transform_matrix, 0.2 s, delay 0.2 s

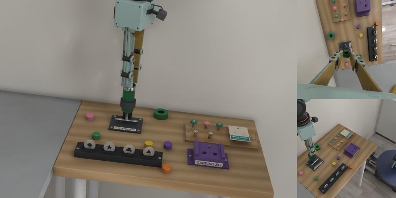R 730 -459 167, 0 0 -100, 29 96 0, 33. Camera 642 822 734, 2 -90 -44, -99 -7 10
matrix: -0.957 0.291 0.000 0.730 0.291 0.957 0.001 -0.459 0.000 0.001 -1.000 0.167; gripper: 0.033

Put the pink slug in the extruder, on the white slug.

matrix: -0.954 0.299 0.000 0.763 0.299 0.954 0.001 -0.463 0.000 0.001 -1.000 0.175; gripper: 0.040
